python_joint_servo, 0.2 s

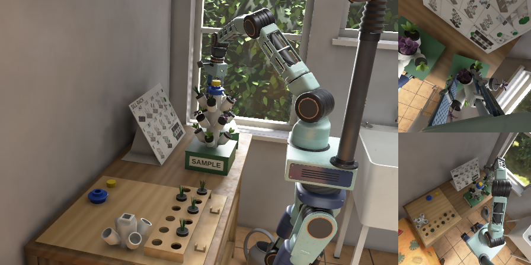R joints 26 42 -30 77 25 59 -109, 480 -430 252, 11 -9 -99, 76 -64 14, 38. Torso joints 438. Base. Camera 131 1395 790, 20 -91 -36, -97 -23 5
arm.servo_j([0.445, 0.736, -0.526, 1.345, 0.431, 1.023, -1.905])
arm.gripper.move(0.038)
torso.move(0.438)
base.move(0.000, 0.000, 0.000)

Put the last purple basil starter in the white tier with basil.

arm.servo_j([0.444, 0.735, -0.526, 1.346, 0.431, 1.024, -1.903])
arm.gripper.move(0.054)
